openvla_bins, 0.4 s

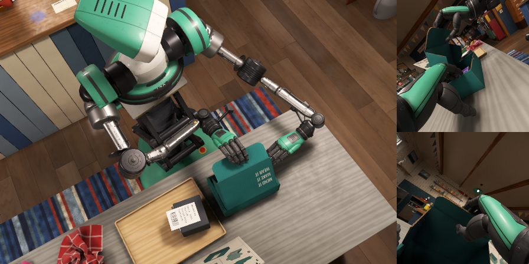R 160 95 1415, 56 83 4, 17 -7 -98, 22, tips 16 30 123, 22 68 125, 4 67 126, -13 66 122, -27 74 109. L 300 95 1576, -39 66 64, 74 -19 64, 89, tips 15 5 124, 21 -99 125, 4 -99 125, -12 -99 122, -27 -96 106. Base. Camera 2395, -9 -44 -89

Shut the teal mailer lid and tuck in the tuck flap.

114 97 118 163 103 127 185 128 116 128 127 139 128 128 143 128 129 140 128 128 138 127 128 128 128 128 128 128 197 128 128 128 128 128 129 128 128 128 128 128 128 128 128 128 128 128 128
